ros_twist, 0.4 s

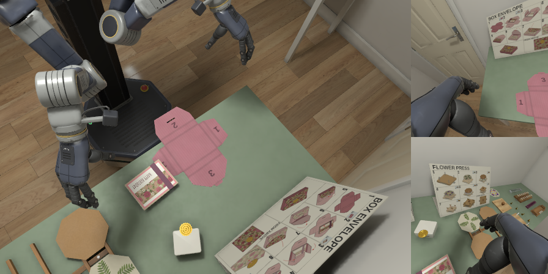R 530 -270 292, 22 19 -96, 58 -82 -3, 96, tips 15 -12 123, 21 106 124, 4 106 125, -13 107 122, -28 104 102. L 431 218 274, 6 -17 -98, -88 -47 3, 96, tips 15 12 123, 21 -106 124, 4 -106 125, -13 -107 122, -28 -104 102. Base. Camera 777 -239 985, -24 30 -92, 65 76 8

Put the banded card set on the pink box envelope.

right_twist: {linear: {x: 0.000, y: 0.000, z: 0.000}, angular: {x: 0.00, y: 0.00, z: 0.00}}
right_gripper: {position: 0.096}
right_thumb: {thumb_x: 0.000, thumb_y: 0.000, thumb_z: 0.000}
right_index: {index_x: 0.000, index_y: 0.000, index_z: 0.000}
right_middle: {middle_x: 0.000, middle_y: 0.000, middle_z: 0.000}
right_ring: {ring_x: 0.000, ring_y: 0.000, ring_z: 0.000}
right_little: {little_x: 0.000, little_y: 0.000, little_z: 0.000}
left_twist: {linear: {x: 0.000, y: 0.000, z: 0.000}, angular: {x: 0.00, y: 0.00, z: 0.00}}
left_gripper: {position: 0.096}
left_thumb: {thumb_x: 0.000, thumb_y: 0.000, thumb_z: 0.000}
left_index: {index_x: 0.000, index_y: 0.000, index_z: 0.000}
left_middle: {middle_x: 0.000, middle_y: 0.000, middle_z: 0.000}
left_ring: {ring_x: 0.000, ring_y: 0.000, ring_z: 0.000}
left_little: {little_x: 0.000, little_y: 0.000, little_z: 0.000}
cmd_vel: {linear: {x: 0.095, y: 0.107}, angular: {z: -0.143}}
